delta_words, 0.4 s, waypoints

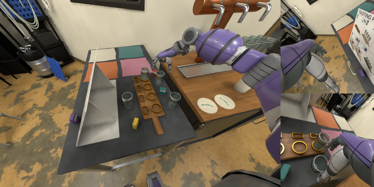R 135 352 501, 0 100 0, -87 0 49, 88, tips 15 -5 125, 23 99 125, 6 99 125, -10 40 66. L -408 143 168, 0 100 0, 34 0 -94, 96, tips 15 12 123, 21 -106 124, 4 -106 125, -13 -107 122. Base. Head -20 50. Camera 1327, 0 77 64, 100 0 0

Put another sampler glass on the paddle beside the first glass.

R down 52 open 1t501500500i500501500m500500500r500500500 B500500500 E500499
